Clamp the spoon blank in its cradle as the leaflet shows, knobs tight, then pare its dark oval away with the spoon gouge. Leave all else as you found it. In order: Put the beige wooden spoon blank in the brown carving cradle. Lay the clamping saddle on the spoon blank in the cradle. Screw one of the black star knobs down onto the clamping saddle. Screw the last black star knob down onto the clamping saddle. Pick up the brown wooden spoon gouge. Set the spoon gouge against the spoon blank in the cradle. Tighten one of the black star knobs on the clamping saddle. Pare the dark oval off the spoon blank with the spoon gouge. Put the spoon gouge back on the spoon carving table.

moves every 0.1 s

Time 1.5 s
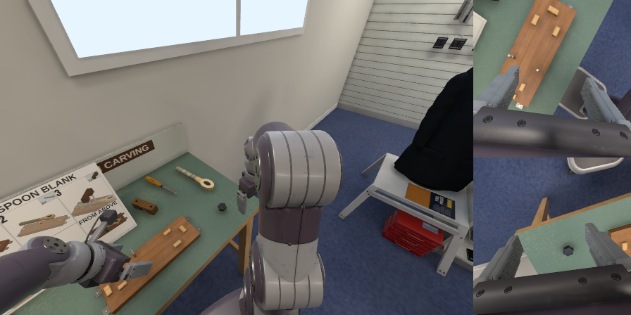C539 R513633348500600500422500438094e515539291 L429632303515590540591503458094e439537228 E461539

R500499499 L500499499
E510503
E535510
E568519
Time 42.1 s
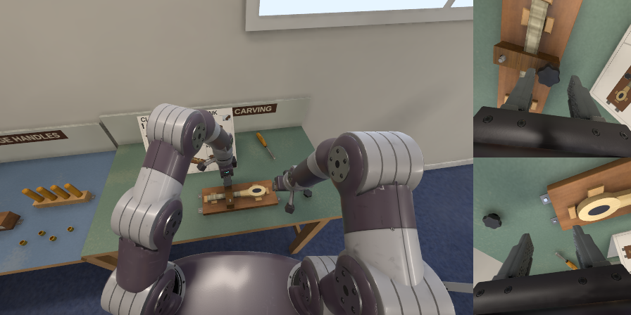C550 R548665347501594535400500504060e546553290 L486669360502600503473498596050e470559314 E500550

R564505514480519502500 L481483507508480497500
R557508514481517502500 L478489510510476495500
R549509512483514502500 L476493509511474494500
R535507508488510502500 L474496507511474494500
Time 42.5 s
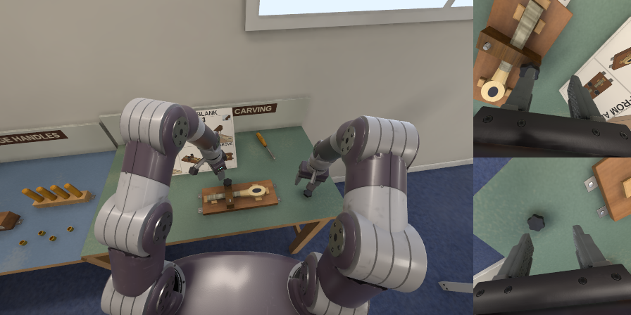C550 R573668352501600507404499529060e558560304 L477664364506598518442488580050e463553309 E500550

R523505504493506501500 L474498508512474493500
R511502501497503500500 L473500508512474492500
L473501508512474492500
L472503509512474492500
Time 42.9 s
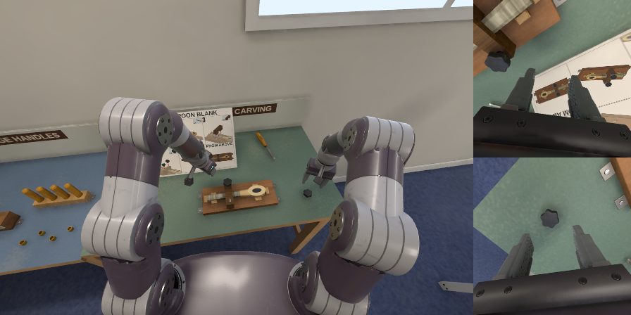C550 R579670354500600500406500534060e562563308 L466664368506592538414486549050e457552307 E500550

L473504509512475491500
R500499500500500500500 L473505509513476490500
L474505507513478489500
L479504506510483491500
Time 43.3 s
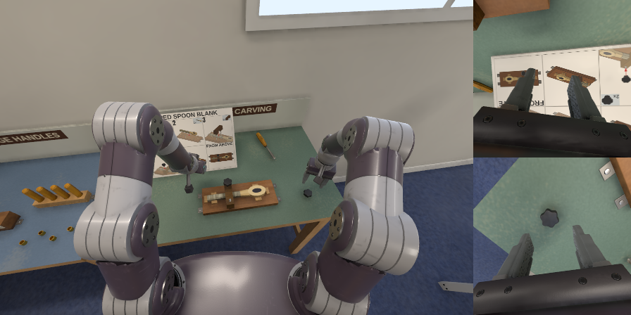C550 R579670354500600500406500534060e562563309 L455666372503583556401495513050e452555309 E500550

L485503504507488494500
L492501501504493497500
L497500499
hold
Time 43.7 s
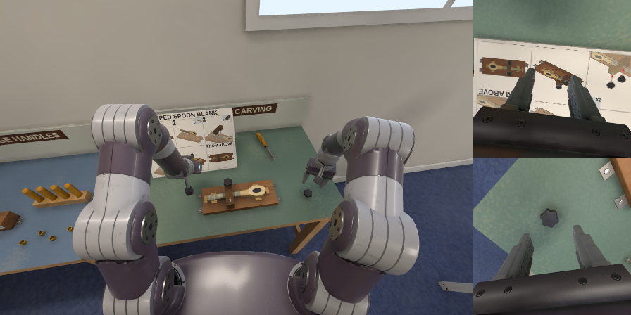C550 R579670354500600500406500534060e562563308 L451667373501579561400501500050e451557311 E500550

hold
hold
R499499499
hold
R499499499
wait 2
R500507498
